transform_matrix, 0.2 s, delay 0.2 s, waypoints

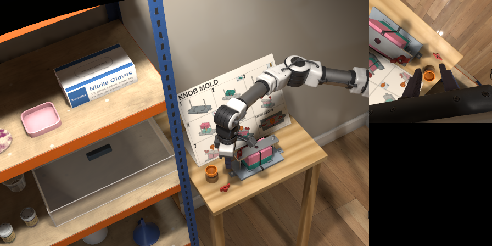R 741 391 154, -1 -1 -100, -13 99 -1, 38. Base. Camera 405 1450 1611, 28 -61 -75, -94 -32 -9
matrix: -0.991 -0.130 -0.009 0.741 -0.130 0.991 -0.008 0.391 0.010 -0.007 -1.000 0.154; gripper: 0.038
base: 0.000 0.000 0.000

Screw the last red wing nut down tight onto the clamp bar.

matrix: -0.819 -0.574 -0.007 0.755 -0.574 0.819 -0.002 0.414 0.007 0.002 -1.000 0.082
